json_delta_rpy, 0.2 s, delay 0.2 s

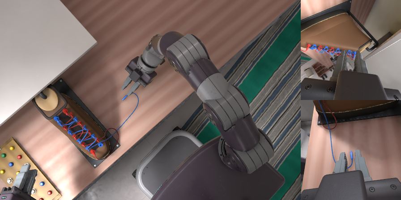R 452 -95 914, 0 73 -68, 100 0 0, 20. L 468 306 1101, 48 -71 -52, 70 -5 72, 20. Base. Camera 258 -5 2266, 8 -9 -99, -73 -69 0

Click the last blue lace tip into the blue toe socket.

{"right": {"position": {"x": -2.5, "y": 7.1, "z": -16.9}, "rotation": {"roll": -0.1, "pitch": 0.0, "yaw": -0.4}}}
